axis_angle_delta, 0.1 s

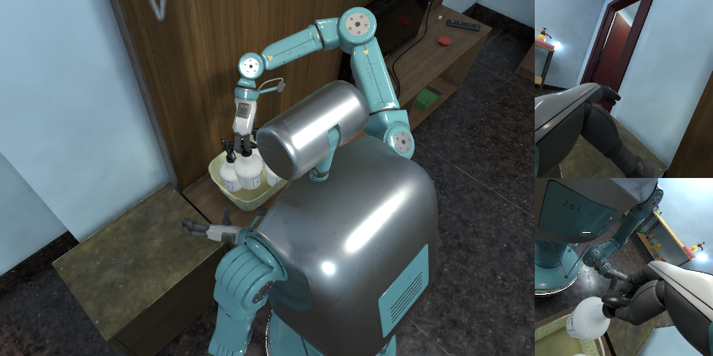R 480 -56 360, 0 1 -100, -50 87 0, 13, tips 7 33 124, 24 57 126, 3 64 126. L 479 126 176, 95 -12 -30, -22 -92 -32, 96, tips 16 22 117, 21 -116 118, 4 -117 119. Base. Camera -74 416 1225, 40 -41 -82, -70 -72 1

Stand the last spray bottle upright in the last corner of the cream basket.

right position: 0.1 0.2 0.0; rotation: -0.97 0.19 0.16 0.2; gripper: 0.0; thumb: 1.2 2.6 -0.9; index: -0.4 -1.8 -0.8; middle: 0.0 -0.8 -0.3
left position: 0.0 0.2 -0.1; rotation: -0.86 0.31 -0.40 0.2; thumb: 0.0 0.0 0.0; index: 0.0 0.0 0.0; middle: 0.0 0.0 0.0
base: -0.8 -1.0 -1.1
